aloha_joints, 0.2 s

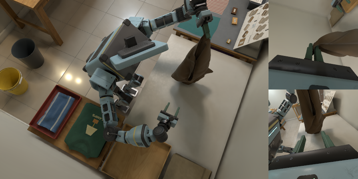R joints 118 56 -61 87 146 -73 123, 549 -205 305, -1 95 -30, 100 1 0, 54. L joints 149 30 -43 76 -88 80 -85, 552 129 608, 62 -73 -30, -15 27 -95, 7. Torso joints 297. Base. Camera 556 -629 1543, -21 31 -93, 88 47 -4
[2.604, 0.520, -0.747, 1.321, -1.537, 1.392, -1.479, 0.07, 2.058, 0.979, -1.057, 1.521, 2.553, -1.271, 2.150, 0.49, 0.297, 0.000, 0.000, 0.000]

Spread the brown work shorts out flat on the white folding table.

[2.584, 0.506, -0.708, 1.284, -1.469, 1.397, -1.565, 0.00, 2.044, 0.983, -1.047, 1.542, 2.561, -1.245, 2.144, 0.49, 0.297, 0.000, 0.000, 0.000]
